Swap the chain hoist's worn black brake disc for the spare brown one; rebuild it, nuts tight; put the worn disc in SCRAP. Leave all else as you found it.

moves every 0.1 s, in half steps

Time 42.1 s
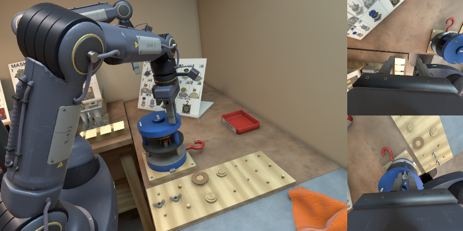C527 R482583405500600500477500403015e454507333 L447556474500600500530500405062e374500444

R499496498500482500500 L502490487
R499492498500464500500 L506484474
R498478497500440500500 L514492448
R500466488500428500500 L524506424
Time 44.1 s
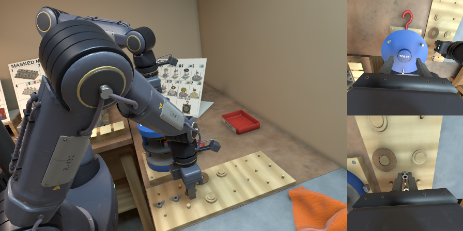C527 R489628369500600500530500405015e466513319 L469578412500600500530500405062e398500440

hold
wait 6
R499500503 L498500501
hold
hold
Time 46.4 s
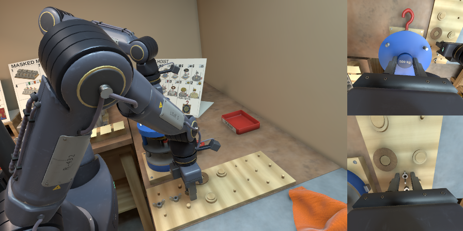C527 R489627369499600500530500405030e465513319 L469584413500600500529500404043e400500440

R498436501502510499500e472480475 L499438498
R497412504500522500500e457472476 L499412498
R491404512500530500500e453472483 L497396499
R490404519500536500500 L497394504
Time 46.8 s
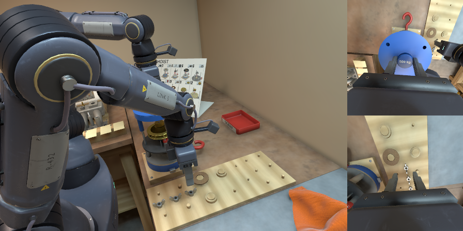C527 R488610371500600501516501401042e457507314 L469567413500600500529500404043e396499441

R486404528500542500500 L494396517
R482408538498546501500 L486408536
R476416548498548501500 L475436562
R473422559500552500500 L468460587
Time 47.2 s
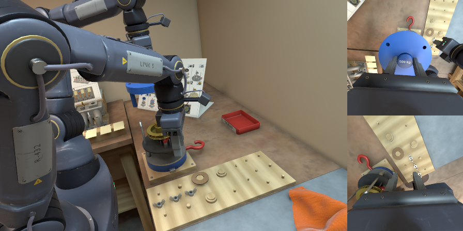C527 R485590379500600500482500402042e449503315 L467548421500600500529500404043e391499442

R468436569500550500500 L465484598
R464448578500550500500 L464496599
R462464583500548500500 L464508596
R460480587500544500500 L466514595
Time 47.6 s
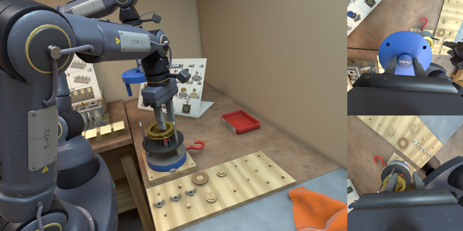C527 R477578395500600500447500415042e448502325 L459547443500600500529500404043e381499444

R459500585500540500500 L467518597
R464518578502532499500 L465520593
R477526552502522499500 L466522590
R487528526503514501500 L467522585
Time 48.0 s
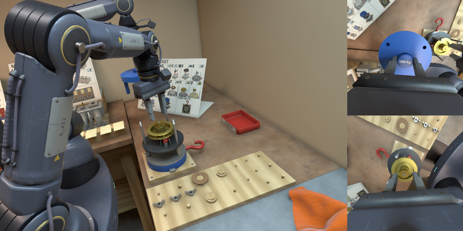C527 R470581412500600500428500431042e448505339 L451553464500600500529500404043e376500445

R494518506 L476518564
L484510541
R498498497500500500500 L492502518
hold
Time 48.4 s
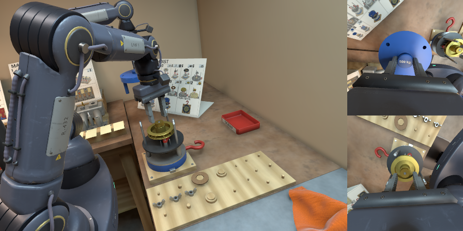C527 R469583413500600500426500433042e448505340 L448556475500600500529500404043e375500445

L498496497
hold
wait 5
R500498496 L499494494
hold
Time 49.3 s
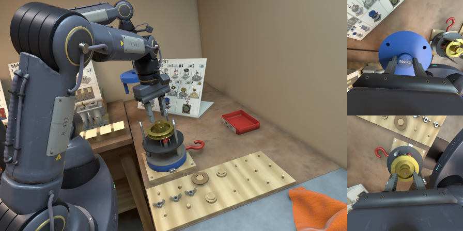C527 R469583413500600500426500433042e448505340 L448556474500600500529500404043e375500445

hold
hold
R498510497 L499496498
R498520497
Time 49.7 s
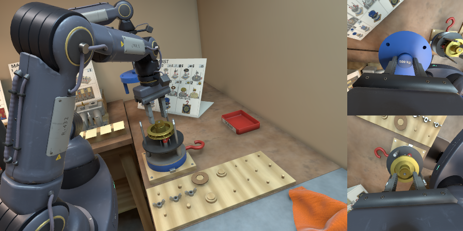C527 R469585413500600500426500433042e448505340 L448556474500600500529500404043e375500445

R499526498
R499524498
R499512498
hold
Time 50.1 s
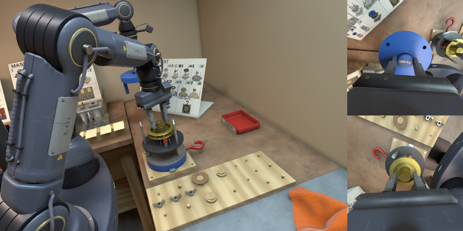C527 R469589413500600500426500433042e449506341 L448556474500600500529500404043e375500445

hold
R498500497500500500460
R498500497500500500460
R499500498500500500460
R499498498500500500464
hold
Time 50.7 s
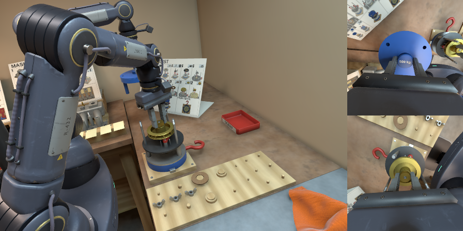C527 R469589413500600500426500433028e449506341 L448556474500600500529500404043e375500445

hold
R496498497500492500500
R496498497500480500500e511504496
R498498497500458500500
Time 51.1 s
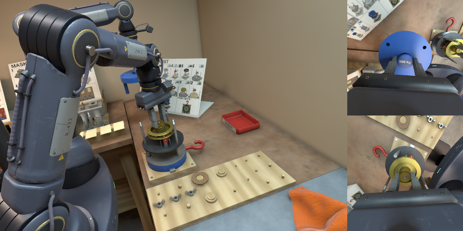C527 R469589413500600500433500426028e450506341 L448556474500600500529500404043e375500445

R498498497500434500500
R498498497500418500500
R498498497500408500500
R498498497500408500500
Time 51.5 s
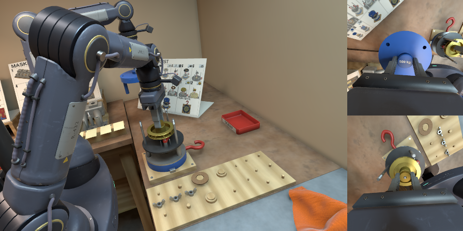C527 R469589413500600500489500401028e454508339 L448556474500600500529500404043e375500445

R498498497500406500500
R498498497500412500500e526516492
R498498497500414500500
R498498497500426500500
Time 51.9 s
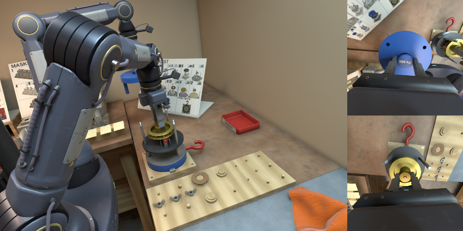C527 R469589413500600500552500415028e459511338 L448556474500600500529500404043e375500445

R498498497500450500500
R498498497500472500518
hold
hold
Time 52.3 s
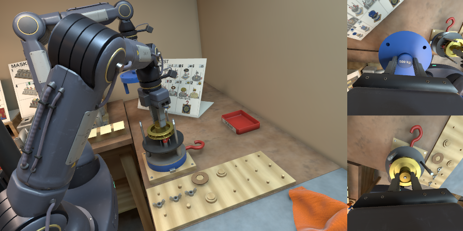C527 R469589413500600500567500426032e461512337 L448556474500600500529500404043e375500445

hold
hold
hold
hold
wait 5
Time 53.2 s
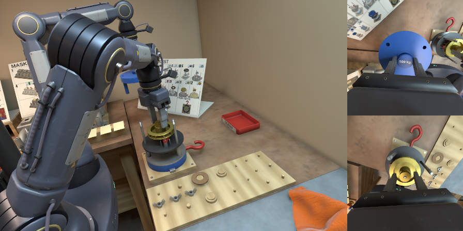C527 R469589413500600500567500426046e461512337 L448556474500600500529500404043e375500445

R487498501
R480498505
R492498511
R514498517
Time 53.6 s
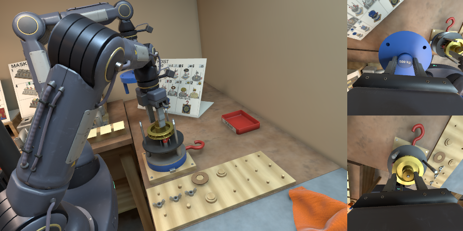C527 R468589415500600500567500426047e460512339 L448556474500600500529500404043e375500445

R517498527
R511498533
R494498533
R478498531
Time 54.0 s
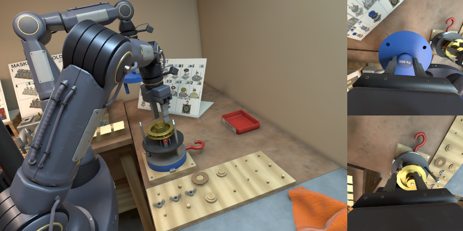C527 R470589421500600500567499426047e461514344 L448557474500600500529500404043e375500445

R466498521
R462498510
R464498493
R464498477
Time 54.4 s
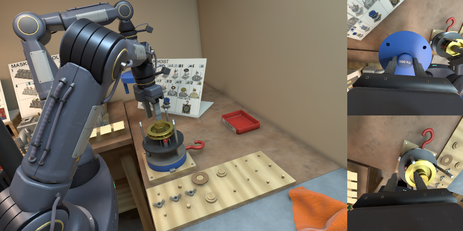C527 R463589423500600500567500426046e459514347 L447556475500600500529500404043e375500445

R471498468
R477498467
R489498465e501492474
R503500461
